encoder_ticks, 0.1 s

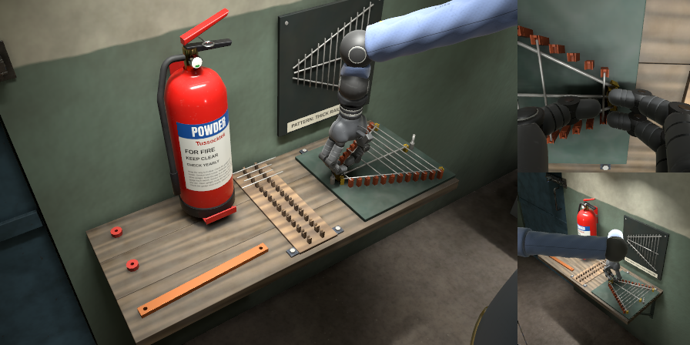R joints 64 89 -88 100 -67 -4 48, 501 -751 60, 0 1 -100, 61 79 1, 7, tips 0 -15 158, 15 15 160, -15 15 160. Torso joints 726. Base. Camera 289 333 925, 31 -71 -63, -92 -39 -2
2778,3065,1050,3186,1291,2000,2589,7,0,-15,158,15,15,160,-15,15,160,726,0,0,2048

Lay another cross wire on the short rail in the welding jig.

2782,3083,1061,3199,1296,2018,2655,9,0,-17,159,15,15,160,-15,15,160,726,0,0,2048
